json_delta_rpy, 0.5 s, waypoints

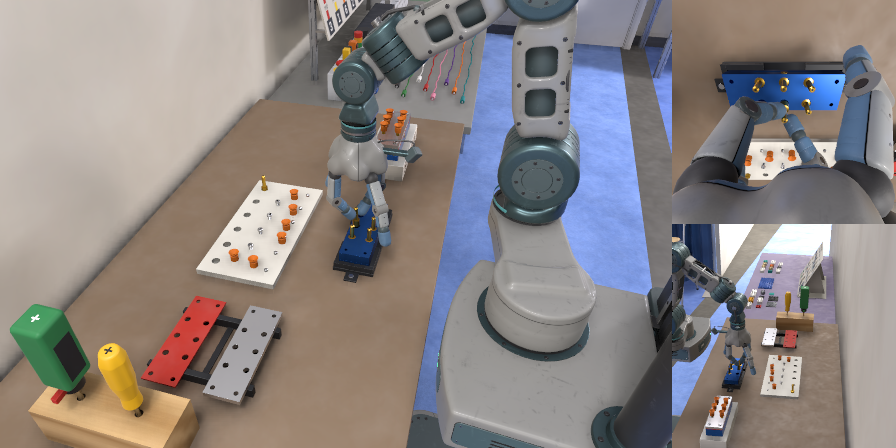R 383 -169 76, 0 0 -100, 66 75 0, 3, tips 0 -10 157, 97 0 156, 0 12 157, -102 0 154. Base. Camera 164 562 654, 26 -73 -63, -94 -33 -1

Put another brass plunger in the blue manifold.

{"arm": {"position": {"x": -0.3, "y": 0.3, "z": -11.0}, "rotation": {"roll": 0.0, "pitch": 0.1, "yaw": 0.0}, "grip": 0.00, "thumb": {"thumb_x": 0.0, "thumb_y": 9.6, "thumb_z": -5.2}, "index": {"index_x": -0.1, "index_y": 0.0, "index_z": 0.1}, "middle": {"middle_x": 0.0, "middle_y": -16.0, "middle_z": -9.0}, "ring": {"ring_x": 5.0, "ring_y": 0.0, "ring_z": 2.0}}, "base": {"forward": -0.1, "left": 0.0, "turn_left": 0.0}}
